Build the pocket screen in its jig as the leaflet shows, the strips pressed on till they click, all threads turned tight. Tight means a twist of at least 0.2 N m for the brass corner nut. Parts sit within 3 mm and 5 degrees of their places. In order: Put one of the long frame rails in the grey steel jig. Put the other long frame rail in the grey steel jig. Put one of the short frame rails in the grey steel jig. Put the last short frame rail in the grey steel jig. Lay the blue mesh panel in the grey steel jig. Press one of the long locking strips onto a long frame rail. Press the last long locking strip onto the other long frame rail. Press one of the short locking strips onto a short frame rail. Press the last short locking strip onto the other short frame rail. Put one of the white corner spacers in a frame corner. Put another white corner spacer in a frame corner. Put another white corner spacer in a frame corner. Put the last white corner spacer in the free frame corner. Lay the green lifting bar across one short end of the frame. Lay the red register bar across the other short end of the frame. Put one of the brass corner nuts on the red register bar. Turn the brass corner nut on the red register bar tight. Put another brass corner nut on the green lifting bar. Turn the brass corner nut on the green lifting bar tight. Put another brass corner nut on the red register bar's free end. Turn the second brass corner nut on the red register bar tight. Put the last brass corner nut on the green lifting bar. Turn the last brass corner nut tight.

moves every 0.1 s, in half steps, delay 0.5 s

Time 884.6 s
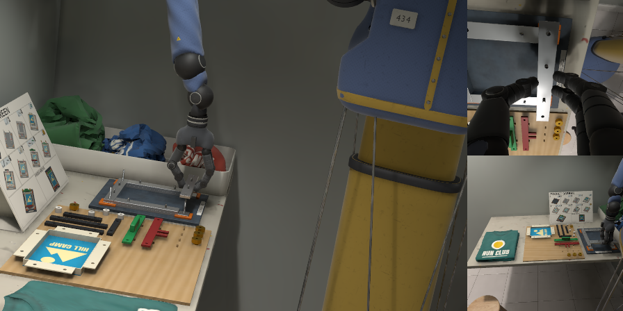C516 R495676769502600500600498493024t500476676i515523678m485523678e457493811

R502498498
hold
hold
hold
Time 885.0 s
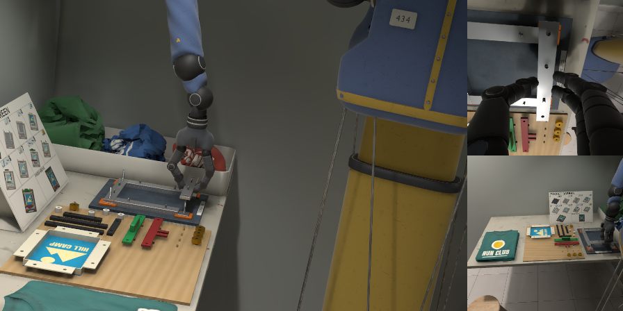C516 R495676769502600500600498493024t500476676i515523678m485523678e457493811

R504498502
R506500502
R506502502
R504506500
R502508500
R500508500
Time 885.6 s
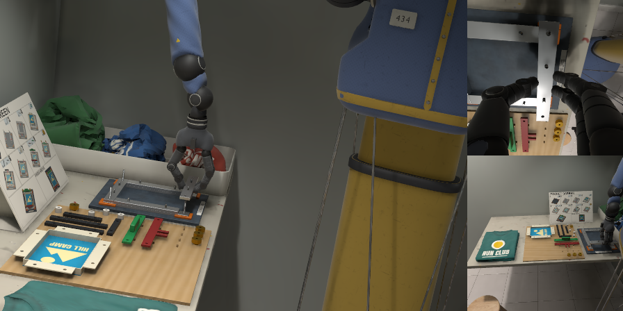C516 R495676768502600500600498493024t500476676i515523678m485523678e456493811

hold
hold
hold
R502502500
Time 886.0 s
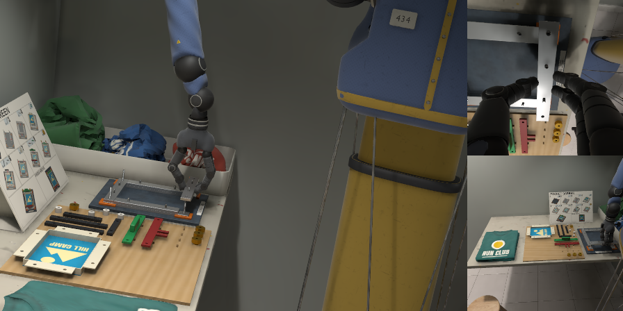C516 R495677769502600500600498493024t500476676i515523678m485523678e456495810

R502510500
R504518500
R504524500
R502526500
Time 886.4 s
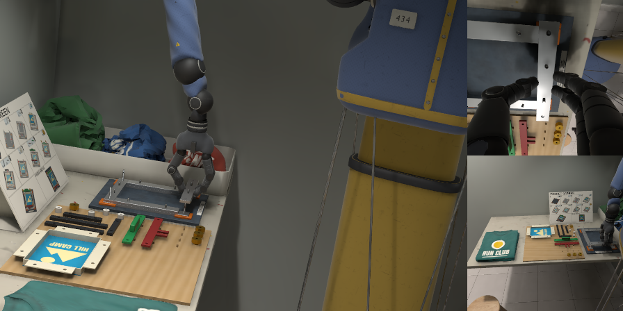C516 R495678769502600500600498493024t500476676i515523678m485523678e455496809

R500524500
R504518500
R504514500
R502508500
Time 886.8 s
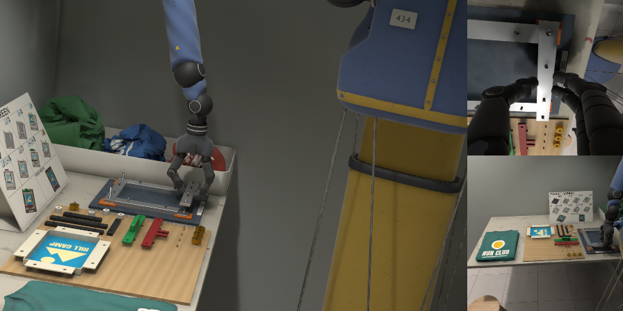C516 R495682769502600500600498493024t500476676i515523678m485523678e454499807

R502504500
hold
hold
R502500500t500509497i500492497m500492497
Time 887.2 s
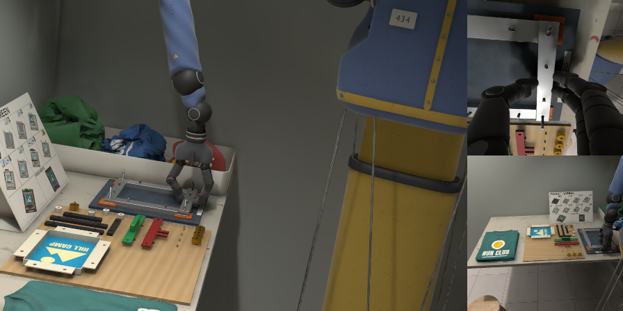C516 R495687769502600500600498493024t500476676i515523678m485523678e453504805

Rt500501500i500499500m500499500
Rt500498500i500501500m500501500
R502494500t500497500i500503500m500503500
R500476500t500497500i500504500m500504500
R498454494t500497500m500504500
R486438473500502502500i500503500
R471434448t500496500i500504500m500504500
R453448419500500502500t500492500i500508500m500507500e509484513
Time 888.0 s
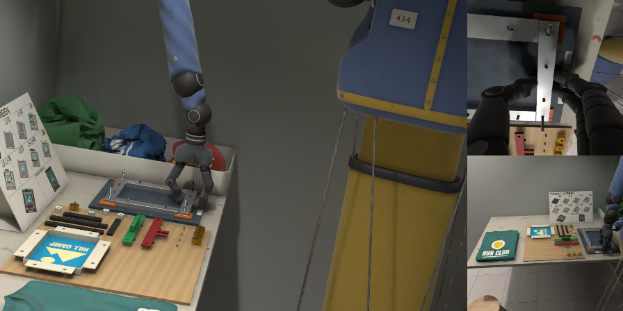C516 R495688768502600500600498493028t500474676i515524678m485524678e452504804

R439464400m500507500e500514500
R430482386502500502500
R428490384502500502500
R430496382
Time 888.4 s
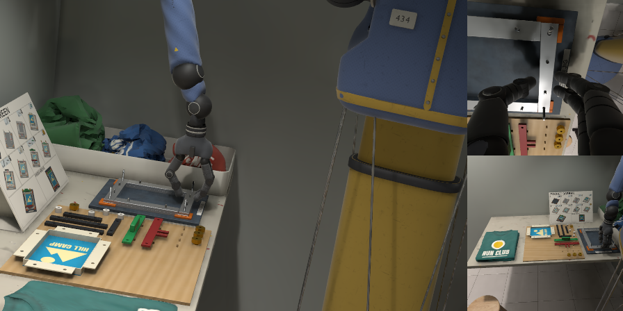C516 R493678765501600500600499492035t500471676i515528678m485528678e455495809

R432498386
R432498386
R432496386
R432496386
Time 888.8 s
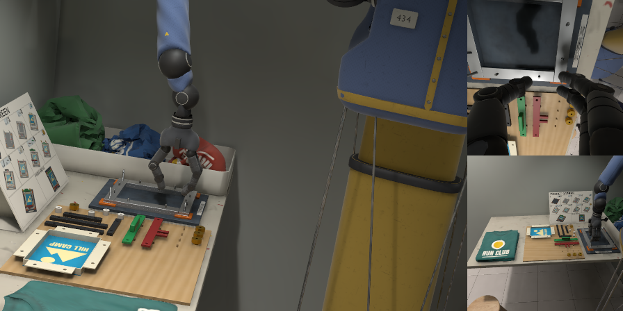C516 R480672744500600500600500492049t500463676i515535678m485535678e453500806

R432498386
R433498388
R432498386500498502500
R433498388e483548419
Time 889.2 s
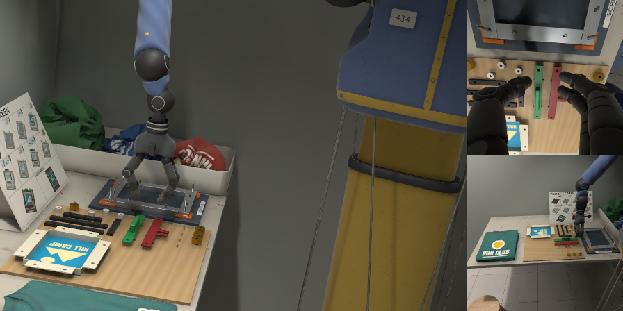C516 R465672721501600500600499492050t500463676i515535678m485536678e449511796

R432496386
R432494386
R437498394
R444506409
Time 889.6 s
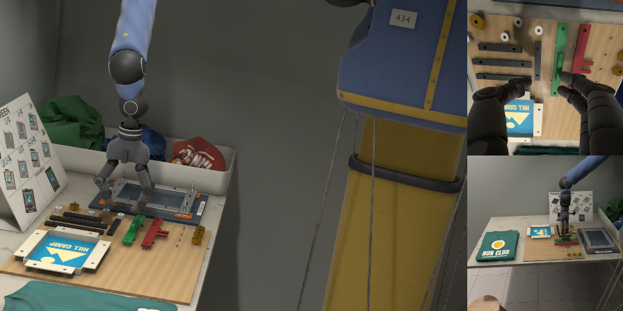C516 R450672697501600500600499492050t500463676i515535678m485536678e444522782

R455514427
R473522454
R486526477
R498518496
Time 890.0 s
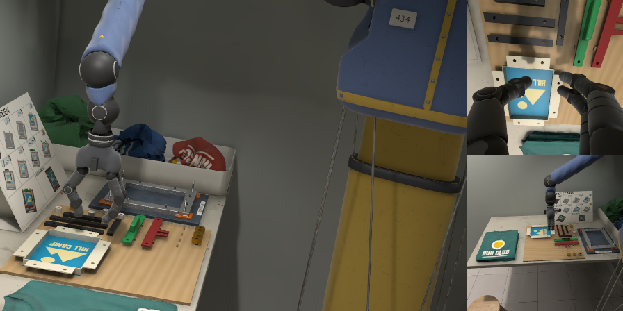C516 R436672673501600500600499493050t500463676i515535678m485536678e442531764

R502506500
hold
hold
Ri500501500
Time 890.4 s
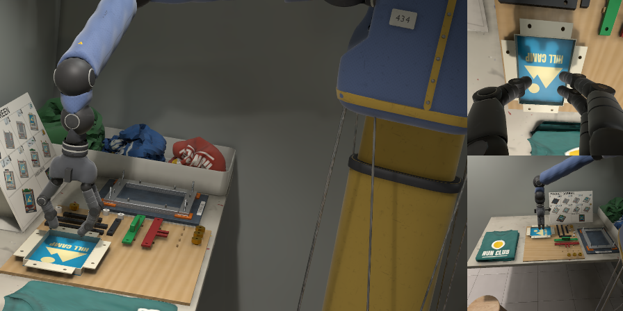C516 R427676660501600501600499493050t500463676i515535678m485536678e442537753

Rt500487503i500513502m500513502
Rt500460502i500540501m500540501
Rt500434490i500557494m500557494
Rt500435480i500563485m500563485
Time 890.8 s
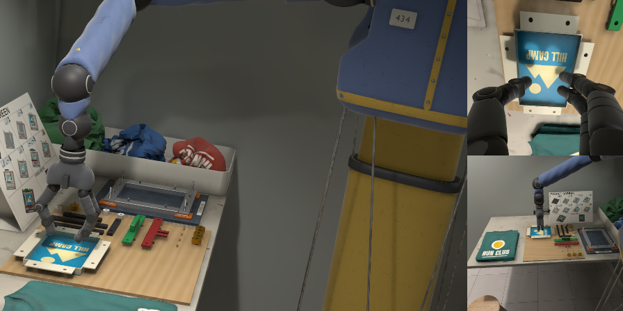C516 R427678659500600500600500493050t500463676i515535678m485536678e442538752

Rt500454478i500549480m500549480
Ri500530484m500530484
Rt500491493
hold
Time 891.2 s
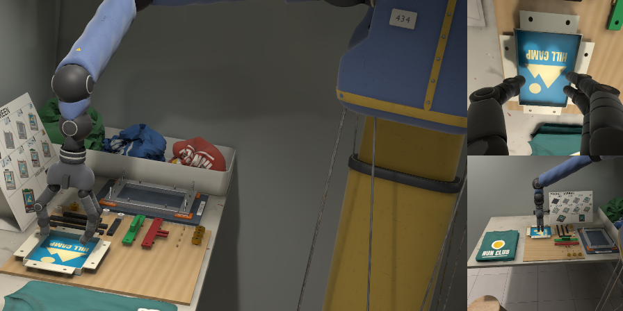C516 R427678659500600500600500493118t500428679i515569680m485569680e442538752

Rt500497497i500502499m500502499
Rt500498498
R502498502t500499500i500499500m500499500
R502512502t500501501i500497502m500497502
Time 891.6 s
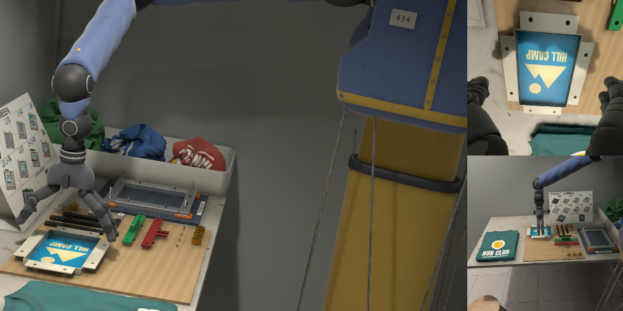C516 R427678659500600500600500493152t500387661i515617661m485617661e442538752

R502528502t500503503i500497502
R504540500m500499501
R504544500t500501500i500500499m500500499e505522480
R502540502t500501500i500499500m500499500e503516478
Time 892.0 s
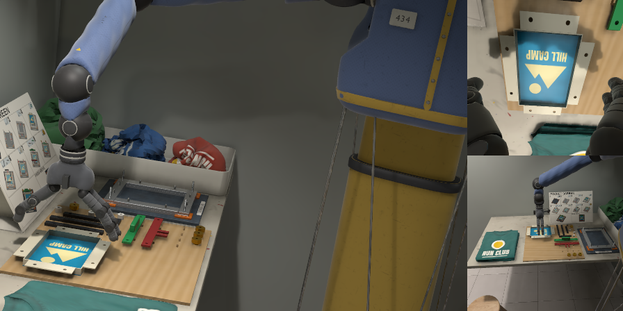C516 R427678659500600500600500493152t500381657i515618660m485618660e442538752

R502530502t500499500e503514484
R502514502t500500501m500501500
hold
hold
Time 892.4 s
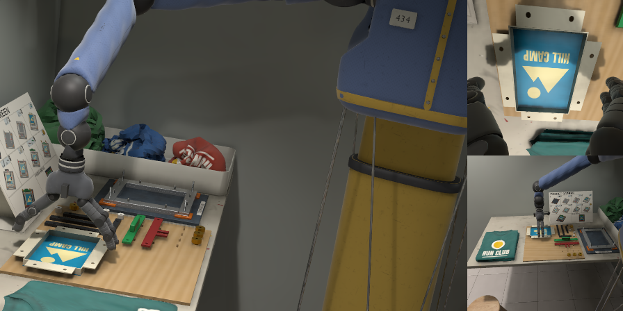C516 R427686659500600500600500493152t500384659i515615662m485615662e443542749

Rt500506505i500495503m500495502
Rt500507505i500489508m500488508
Rt500506505
Rt500505504i500494504m500495504
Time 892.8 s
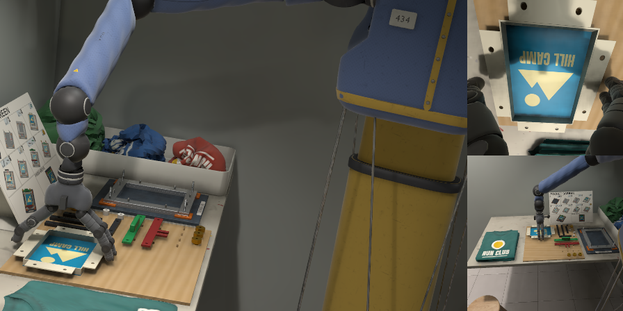C516 R427691659500600500600500493152t500384660i515614662m485615662e443543748

Rt500499499i500499500
Rt500502501i500498501m500499500
Rt500504502i500496502m500496501
Rt500505503
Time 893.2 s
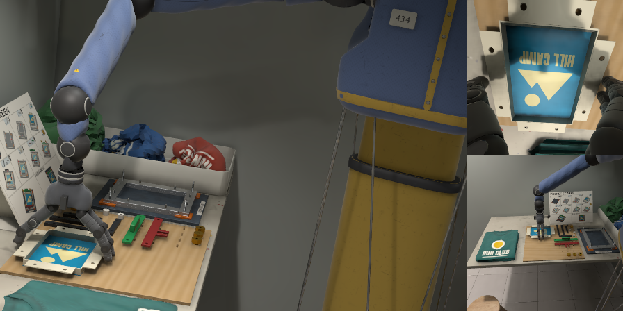C516 R427691659500600500600500493152t500390664i515606668m485607668e443543748

Rm500497502
Ri500496502
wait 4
R502476502500502500500
R505454508500504500500
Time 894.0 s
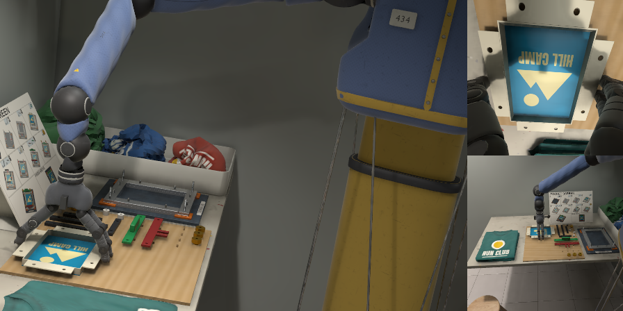C516 R427691659500600500600500493152t500391665i515605669m485605669e443543748

R512436527500510500500
R523434551500520500500
R531444580500532500500
R539462604500540500500
R544478617500546500500
R546488619500548498500
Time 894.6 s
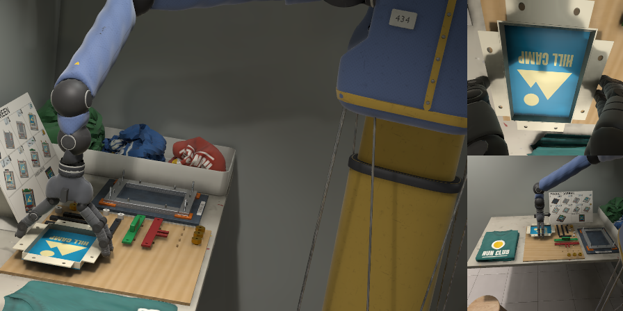C516 R427684661500600500599500490152t500391665i515605669m485605669e442539753

R546494619500548498500
R546496619500548498500
R546496619500548498500
R548498621500548498500
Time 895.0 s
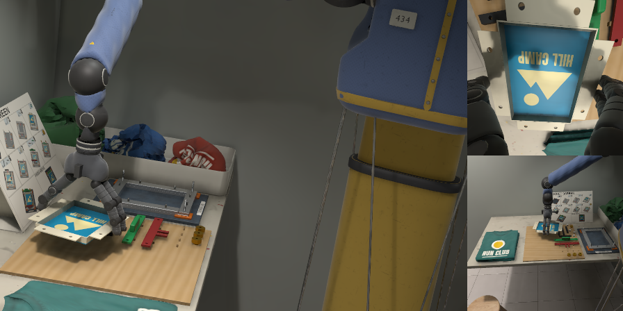C516 R435675681499600500593501463152t500391665i515605669m485605669e443529771

R548498621500546498500
R546496621500546498500
R546496621500548498500e524446559
R546496619498548500500
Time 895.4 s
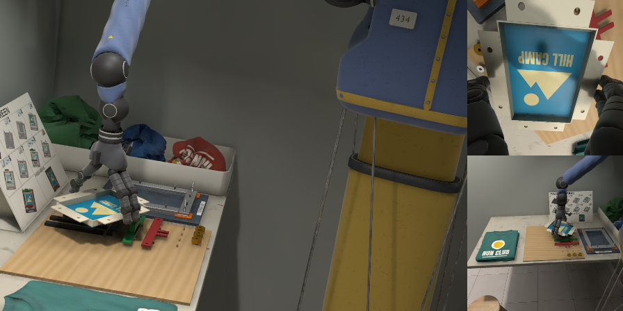C516 R444675705499600500574501433152t500391665i515605669m485605669e446518788

R546498617498546500500t500505503m500499501
R546498621500546500500
R544496615500544498500
R541496606500542498500
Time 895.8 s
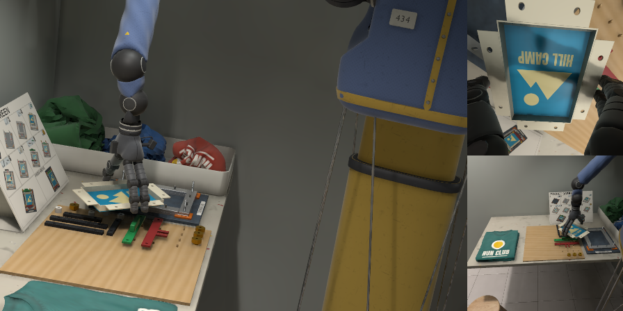C516 R453675731500600501547501412152t500391665i515605669m485605669e451505801

R536500590500536500500i500495503m500497501
R529508570500528500500e509488511
R517522543500516500500e500508504
R509534521500508500500
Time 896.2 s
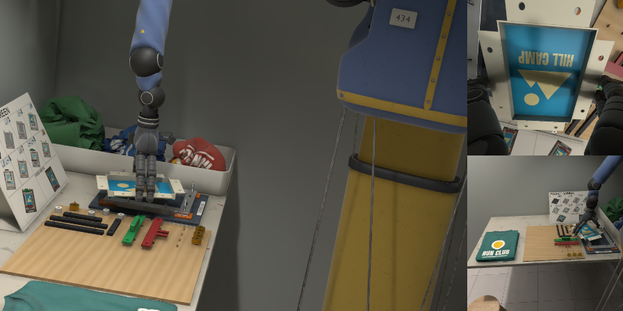C516 R462675755500600500515500401152t500391665i515605668m485606669e456494810

R505538508
R502534502
R502520500
hold
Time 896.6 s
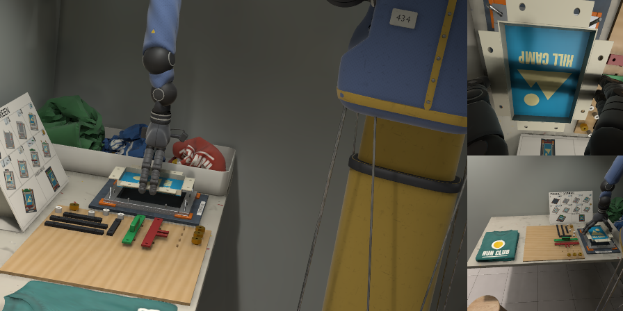C516 R468677770500600500494500400152t500391665i515605669m485605669e458490813

hold
hold
hold
hold
